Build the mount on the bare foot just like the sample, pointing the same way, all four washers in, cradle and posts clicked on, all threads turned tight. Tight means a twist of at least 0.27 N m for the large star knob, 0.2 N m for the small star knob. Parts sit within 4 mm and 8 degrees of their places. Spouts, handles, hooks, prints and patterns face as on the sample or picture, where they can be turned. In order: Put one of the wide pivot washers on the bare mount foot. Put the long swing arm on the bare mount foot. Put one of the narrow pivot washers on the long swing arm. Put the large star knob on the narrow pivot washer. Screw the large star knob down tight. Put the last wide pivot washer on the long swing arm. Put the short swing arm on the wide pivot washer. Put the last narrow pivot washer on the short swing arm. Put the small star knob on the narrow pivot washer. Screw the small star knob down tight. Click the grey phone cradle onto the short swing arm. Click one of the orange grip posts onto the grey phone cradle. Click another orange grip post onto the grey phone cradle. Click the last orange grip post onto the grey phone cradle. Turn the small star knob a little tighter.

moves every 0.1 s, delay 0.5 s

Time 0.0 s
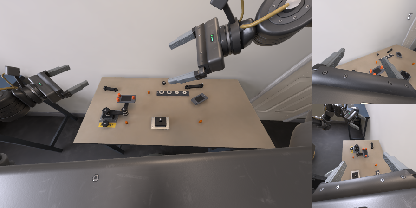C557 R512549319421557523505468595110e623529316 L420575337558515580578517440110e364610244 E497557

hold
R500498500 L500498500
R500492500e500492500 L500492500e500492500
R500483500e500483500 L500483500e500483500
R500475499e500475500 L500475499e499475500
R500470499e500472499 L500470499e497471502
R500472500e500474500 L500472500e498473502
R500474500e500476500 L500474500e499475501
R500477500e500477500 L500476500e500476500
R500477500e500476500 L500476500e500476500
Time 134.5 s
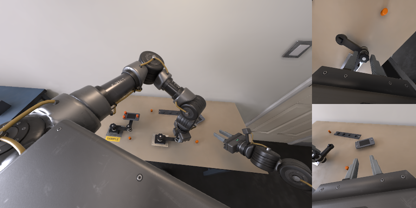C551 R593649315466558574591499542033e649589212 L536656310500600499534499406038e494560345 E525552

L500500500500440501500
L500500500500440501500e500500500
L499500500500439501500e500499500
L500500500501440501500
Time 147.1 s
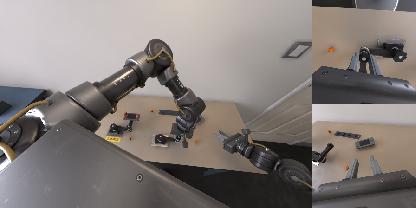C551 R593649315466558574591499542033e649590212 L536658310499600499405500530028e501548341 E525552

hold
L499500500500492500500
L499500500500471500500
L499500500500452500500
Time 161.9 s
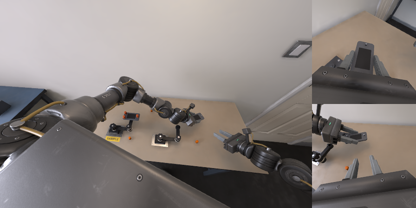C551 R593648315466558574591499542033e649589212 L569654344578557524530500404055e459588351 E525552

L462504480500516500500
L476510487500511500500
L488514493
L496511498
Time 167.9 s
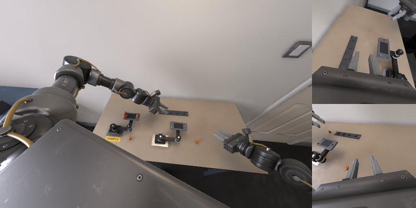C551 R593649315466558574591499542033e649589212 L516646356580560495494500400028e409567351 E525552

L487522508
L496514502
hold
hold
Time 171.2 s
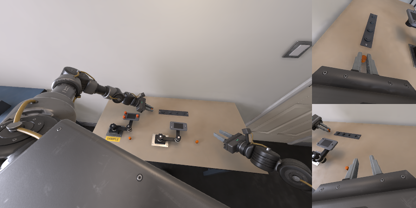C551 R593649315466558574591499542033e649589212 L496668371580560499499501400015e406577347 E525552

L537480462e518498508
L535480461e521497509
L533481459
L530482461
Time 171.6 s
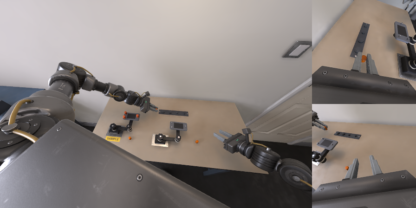C551 R593648315466558574591499542033e649589212 L506657362580561499499500400015e405572348 E525552

L525486466
L519492474
L511501484
L505508493
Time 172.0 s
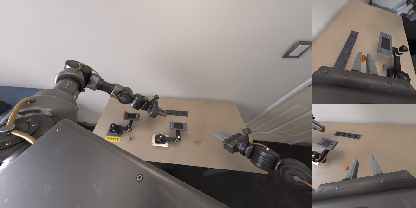C551 R593649315466558574591499542033e649589212 L522649345580561499499500400015e414572352 E525552

L502508498
hold
L500500500
hold
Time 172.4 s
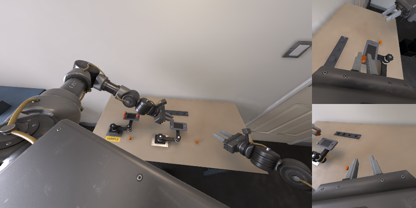C551 R593649315466558574591499542033e649589212 L529645335580560499499501400015e420573353 E525552

hold
L499501500
L499503501
L500505501
L500506500
L500506499
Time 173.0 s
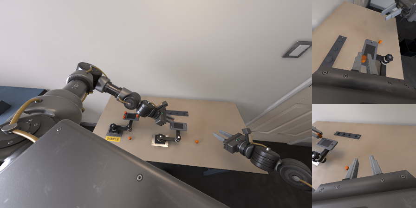C551 R593649315466558574591499542033e649589212 L530648334580560499498500400015e421576353 E525552

L500506500
L500505500
L500505500500500501500
L499506500
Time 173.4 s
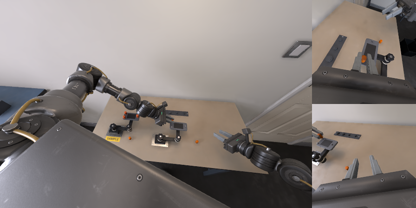C551 R593649315466558574591499542033e649589212 L530649334580560499498500400015e422577353 E525552

L499507500
L499508500
L499510500
L498511500500500502500
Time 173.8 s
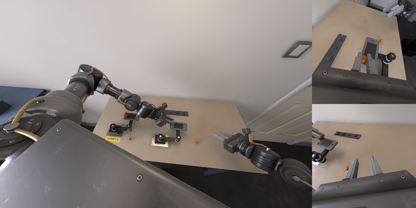C551 R593649315466558574591499542033e649589212 L530651334580560499498500400015e422578353 E525552

hold
hold
L498507500
L499504500500500502500e504497502
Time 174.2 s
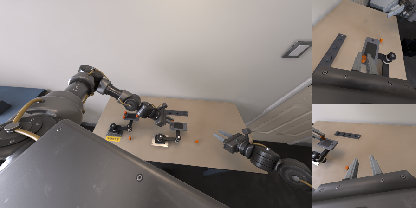C551 R593649315466558574591499542033e649589213 L530651335580560499498500400015e422578353 E525552

L499501500
L499498500500500501500
L499498500
hold
hold
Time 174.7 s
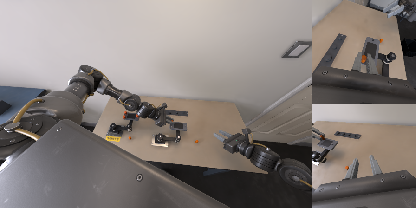C551 R593649315466558574591499542033e649589213 L530651335580560499499500400015e422578353 E525552

L500499500500500500510
hold
hold
hold
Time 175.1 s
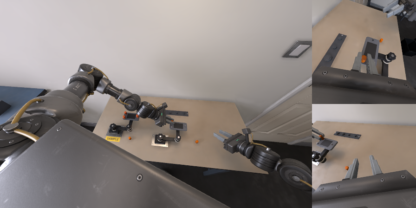C551 R593649315466558574591499542033e649589212 L530651334579561499499500400015e422577353 E525552

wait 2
L498492500
L494485499500500500504
L484483498500498500500
L471488496500497500500
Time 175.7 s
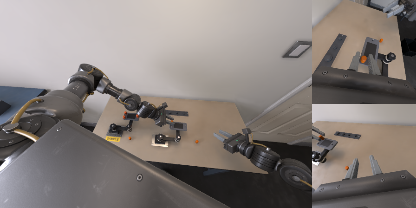C551 R593649315466558574591499542033e649589212 L530651334579561499499500400025e422577353 E525552

L458493495500496500500
L448497493500495500500e451494481
L443499492500495501500e446492476
L442498491500495501500
L444498491500495501500
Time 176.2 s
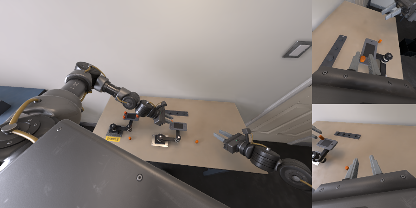C551 R593649315466558574591499542033e649589212 L527647334579561500499500400028e419574353 E525552

L444499490499495500500
L444499489499495500500
L443499488500495500500
L444499485500495501500
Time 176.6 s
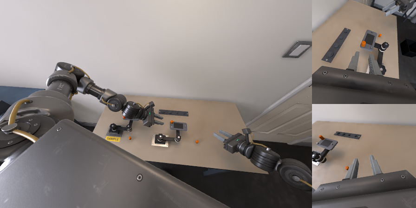C551 R593649315466558574591499542033e649589212 L507644331579561505506501400029e396571343 E525552

L446499483500496501500
L447499479500496500500
L448500478500496500500
L452504478500496500500
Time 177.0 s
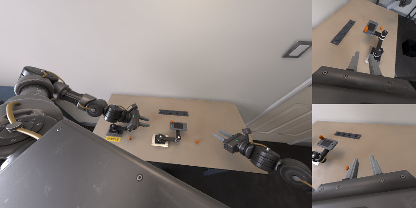C551 R593649315466558574591499542033e649589212 L488644328578562509512500401029e380568332 E525552

L459510480500496501500
L474522486
L490532493500498500500
L505539499e518534527
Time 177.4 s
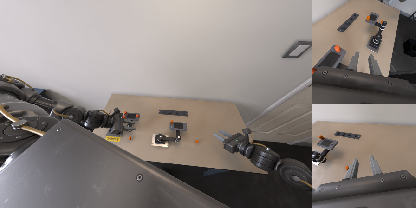C551 R593649315466558574591499542033e649589212 L464643321577562515519500402029e361558309 E525552

L513539502e519539526
L515533502
L513525502
L506513502
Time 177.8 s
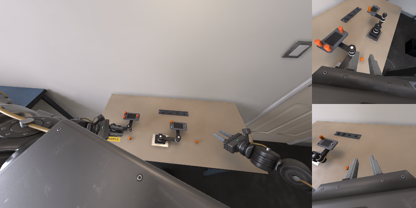C551 R593649315466558574591499542033e649589213 L451648314576563518523501403029e359557306 E525552

hold
hold
hold
L503505500499500501500
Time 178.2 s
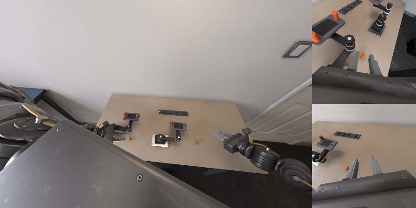C551 R593649315466558574591499542033e649589212 L454661314576562518524500403029e365568312 E525552

L506511501
L509515501
L508515502
L507513501
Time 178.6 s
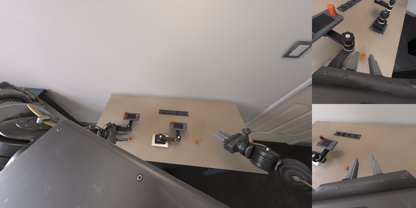C551 R593649315466558574591499542033e649589212 L456664315576562519524500403029e366571314 E525552

L505510501500499500500
L503506500
hold
hold
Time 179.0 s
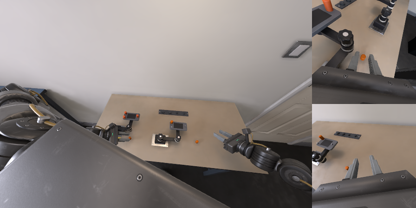C551 R593649315466558574591499542033e649589212 L458669315575563518524500403029e369576316 E525552

L500500500500500500479
hold
hold
hold
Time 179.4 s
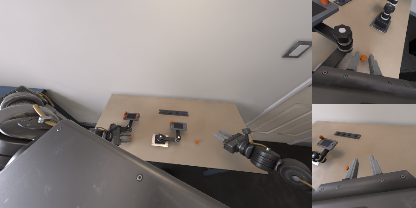C551 R593649315466558574591499542033e649589212 L460672315575563519525500403029e371579317 E525552

hold
hold
hold
hold
L496492499
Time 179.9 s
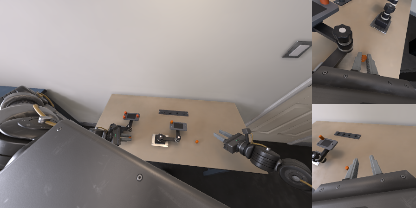C551 R593649315466558574591499542033e649589212 L460672316575563519525500403015e371579317 E525552

L492482498
L486471496
L485463496
L490459498500501500500
L501459502500502500500
L519468509500503500500
L536477514500504500500
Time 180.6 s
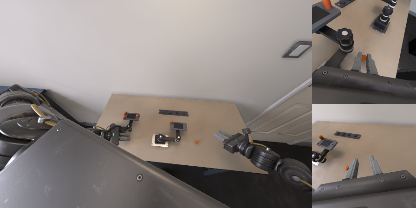C551 R593649315466558574591499542033e649589212 L457666315575563519525500403015e367573315 E525552

L549487518500505500500
L555493518500505500500e528524536
L558496516500505500500e534526541
L559496513500506500500
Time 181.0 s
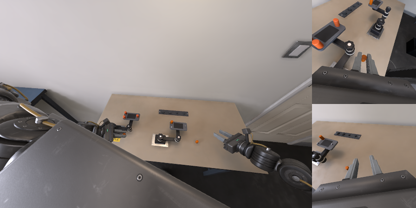C551 R593649315466558574591499542033e649589212 L456653315575564518523500403015e362563310 E525552

L560496509500506500500
L561495507500506500500
L561495505500505500500
L561495504500506500500e557512539
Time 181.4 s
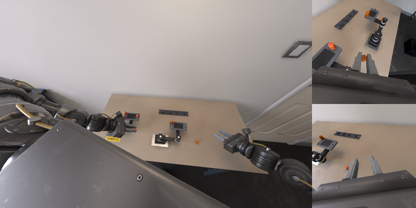C551 R593649315466558574591499542033e649589212 L474648321576563513517500402015e367567317 E525552

L560496502500506500500e560508536
L558496502500506500500e561504532
L551497501500505500500
L542498501500505500500
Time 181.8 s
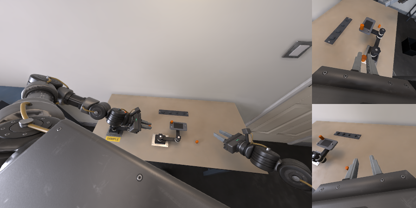C551 R593649315466558574591499542033e649589212 L497646325577563507509500400015e383576332 E525552

L526505500
L512511500
L503510499
hold
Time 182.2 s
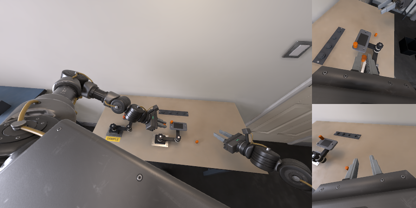C551 R593649315466558574591499542033e649589212 L519645326577563501502499400015e406580346 E525552

L500500500
hold
hold
L499501500
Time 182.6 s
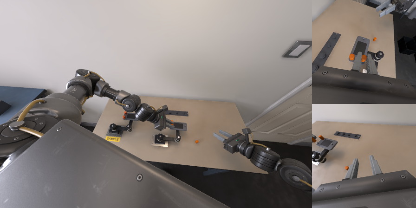C551 R593649315466558574591499542033e649589212 L528648326577564498498499400015e418583350 E525552

L499503500
L499505500
L500505500
L500506500
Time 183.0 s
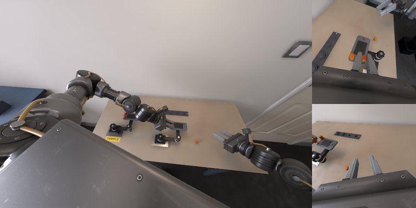C551 R593649315466558574591499542033e649589212 L529648326577563498498499400015e418583350 E525552

L500506500
L499506500
L500505500501500500500
L500505500
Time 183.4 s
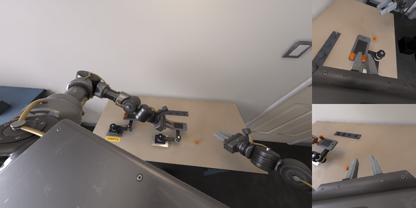C551 R593649315466558574591499542033e649589212 L528649326577563498498499400015e418583350 E525552

L500507500
L499508500
L499510500500500502500
L499511500
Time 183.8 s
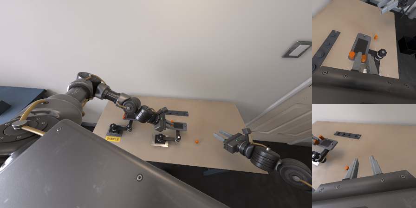C551 R593649315466558574591499542033e649589212 L529651326578563498498500400015e418585349 E525552

hold
hold
L499507500
L499504500500500502500
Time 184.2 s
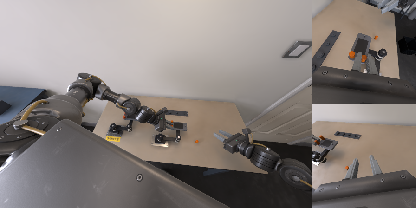C551 R593649315466558574591499542033e649589213 L529651326578562499498500400015e418586349 E525552

L499500500500500501500
L499498500
L499497500
hold
L500498500
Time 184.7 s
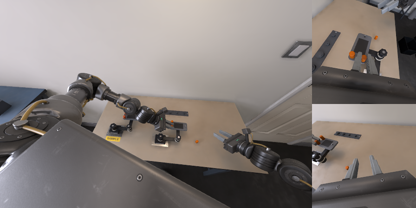C551 R593649315466558574591499542033e649589213 L529651326578563499498500400015e418586349 E525552

hold
hold
L500500500
hold
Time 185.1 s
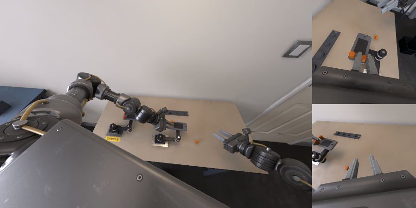C551 R593649315466558574591499542033e649589212 L528651326577563499498500400015e418585349 E525552

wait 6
L500500500500500500510
hold
hold
hold
hold
hold
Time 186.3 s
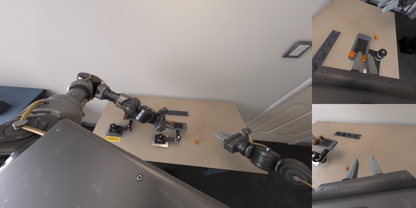C551 R593649315466558574591499542033e649589212 L529651326577563499498500400015e418585349 E525552

R492505499500497500495 L499491500
R483510497499494500500 L498483502
R470518495499489500500 L494477508500497499500
R461524494498485499500 L489481515500494500500
R454528493498483499500 L480490526500490500500
R454527494498483499500 L474500535500487499500
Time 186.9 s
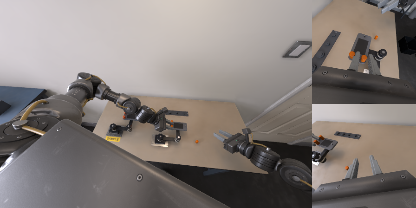C551 R592649315465558574590499543033e649590212 L528650326577563499498500400025e418585349 E525552

R463522494498486499500 L469509542500484499500
R474514496499490500500 L467511544500483499500e470497487
R488507497 L468510542500483499500
R496503499500498500500 L472509537500485499500
